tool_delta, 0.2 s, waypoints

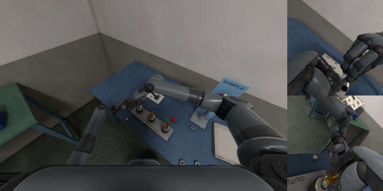R -32 575 381, 0 100 -1, -100 0 -6, 20, tips 16 28 124, 25 64 125, 6 64 124, -13 42 58. L -69 611 377, 96 25 -13, -13 0 -99, 0, tips 23 -44 81, 23 -47 124, 6 -44 75, -13 -40 67. Base. Head 0 52. Camera 696, 0 79 62, 100 0 0

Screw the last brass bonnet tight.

R499501500500500503485t502506499i500497499m500499500r500499501 L500501501t500500499i500501500m500500500r500500500 B500500500
